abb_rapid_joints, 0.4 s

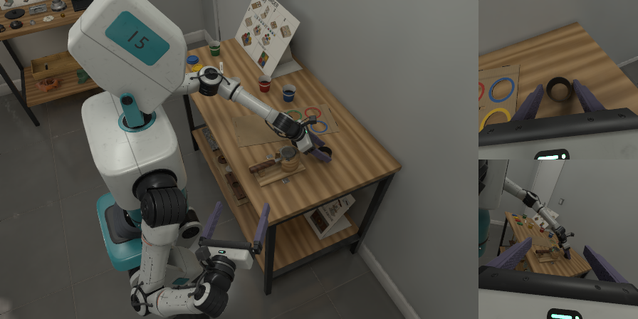R joints -25 10 78 141 -49 95 -60, 241 -281 280, 66 75 -7, 73 -62 29, 128. L joints 82 0 -109 54 -125 40 61, 706 -45 25, 65 -20 -73, -29 -96 0, 74. Torso joints 300. Base. Camera 43 -759 1104, 25 59 -77, 90 -43 -4
T_ROB_R: MoveAbsJ [-25.4,10.3,77.9,140.5,-49.3,94.7,-60.1], vmax, fine, tool0;
T_ROB_R: g_MoveTo 128.0;
T_ROB_L: MoveAbsJ [82.3,0.4,-109.4,54.2,-124.6,40.0,61.4], vmax, fine, tool0;
T_ROB_L: g_MoveTo 73.9;
Set_torso [300.4];
Set_base [0.0,0.0,0.0];

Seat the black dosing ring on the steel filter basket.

T_ROB_L: MoveAbsJ [82.5,0.6,-109.3,54.5,-124.5,40.2,61.4], vmax, fine, tool0;
T_ROB_L: g_MoveTo 48.6;
